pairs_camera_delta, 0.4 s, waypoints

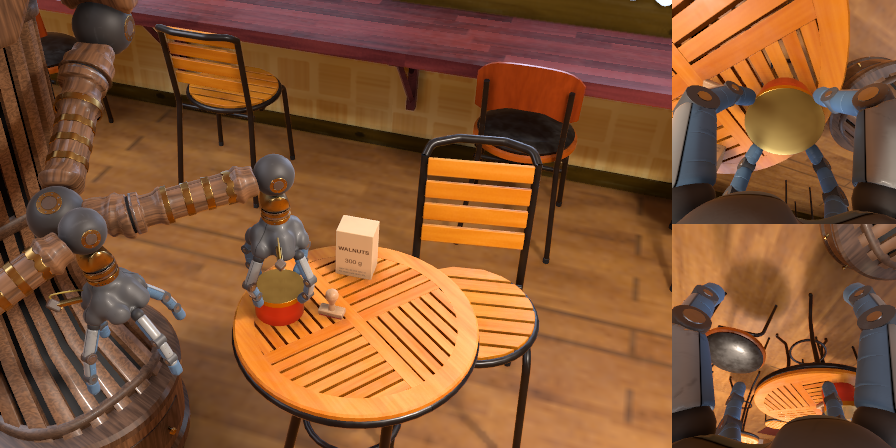R -382 239 1514, 20 80 56, 60 -55 58, 195, tips 0 -110 179, 109 0 179, 0 109 179, -109 0 179. L -123 129 1700, -1 79 61, -61 48 -63, 108, tips 0 65 178, 64 0 178, 0 -62 178, -63 0 178. Camera 1841, 1 -80 -60

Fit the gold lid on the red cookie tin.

R: position x=+0 y=+0 z=+0 index index_x=+0 index_y=+0 index_z=+0 | L: position x=+0 y=+0 z=+0 grip=+9 thumb thumb_x=+0 thumb_y=+6 thumb_z=+0 index index_x=+6 index_y=+0 index_z=+0 middle middle_x=+0 middle_y=-6 middle_z=+0 ring ring_x=-6 ring_y=+0 ring_z=+0
